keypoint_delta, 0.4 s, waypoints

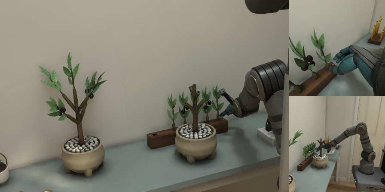R 253 641 1428, -55 62 56, 70 -1 71, 23, tips 13 22 105, 18 57 105, 3 57 105. Base. Camera 728, -3 36 93, 100 7 0

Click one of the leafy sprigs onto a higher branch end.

R487515515504501505492502492t501507499i500495500m500498500 B500500500
